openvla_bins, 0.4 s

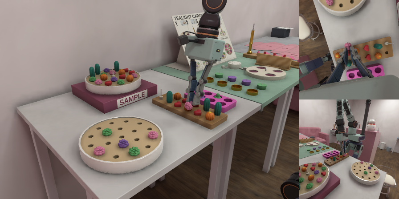R 136 -5 737, -16 95 26, -67 -29 68, 11. Camera 377, -2 -91 -41

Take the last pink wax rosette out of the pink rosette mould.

112 166 112 86 110 174 14
